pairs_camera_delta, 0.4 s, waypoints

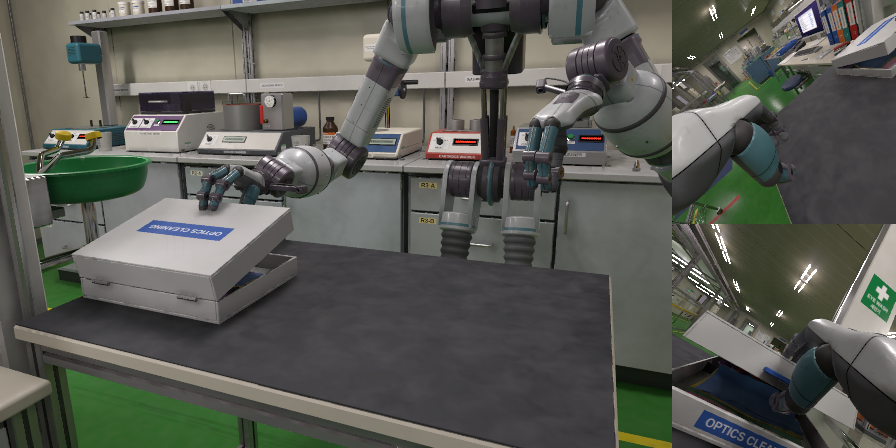R -241 -17 1131, -32 77 -54, -28 -63 -73, 62, tips 21 17 153, 30 99 155, 6 100 155. L 369 -76 954, -9 99 11, 66 -2 75, 45, tips 21 -26 153, 30 -91 155, 6 -91 155. Base. Camera 377, -3 -97 -25

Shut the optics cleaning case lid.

R: position x=+9 y=+8 z=+20 rotation rx=-1.9 ry=-0.2 rz=+1.2 grip=-23 thumb thumb_x=+2 thumb_y=+17 thumb_z=-2 index index_x=+0 index_y=-11 index_z=-1 middle middle_x=+0 middle_y=-6 middle_z=-1 | L: position x=+0 y=+0 z=+0 rotation rx=+0.0 ry=-0.1 rz=+0.0 grip=+1 thumb thumb_x=+0 thumb_y=+0 thumb_z=+0 index index_x=+0 index_y=+0 index_z=+0 middle middle_x=+0 middle_y=+1 middle_z=+0 | base forward=+0 left=+0 turn_left=+0.0
